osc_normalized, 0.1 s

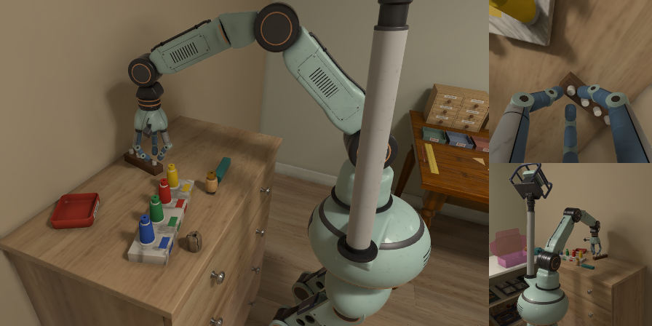R 518 250 63, 0 1 -100, 98 20 0, 24, tips 0 -20 147, 18 10 146, -17 10 147. Base. Camera -140 821 563, 44 -73 -52, -84 -55 6

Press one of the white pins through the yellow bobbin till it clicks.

[0.000, 0.000, 0.000, 0.000, 0.000, 0.000, 0.65, 0.000, 0.000, 0.000, 0.000, 0.000, 0.000, 0.000, 0.000, 0.000, 0.000, 0.000, 0.000]
